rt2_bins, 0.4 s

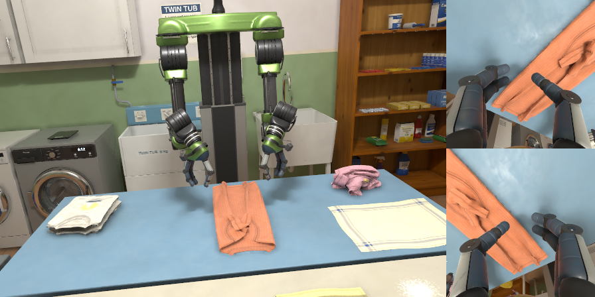R 541 -138 986, 9 0 -100, -56 -83 -5, 37, tips 0 -27 146, 12 26 147, -12 26 147. L 523 141 986, 9 0 -100, 57 -82 5, 36, tips 0 27 146, 12 -26 147, -12 -26 147. Base. Camera 1620 -101 1458, -95 5 -31, 7 100 -6

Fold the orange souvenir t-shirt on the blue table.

0 87 144 118 129 132 114 182 128 128 128 128 128 128 128 128 128 90 115 118 128 132 142 183 128 128 128 128 128 128 128 128 128 128 128 128
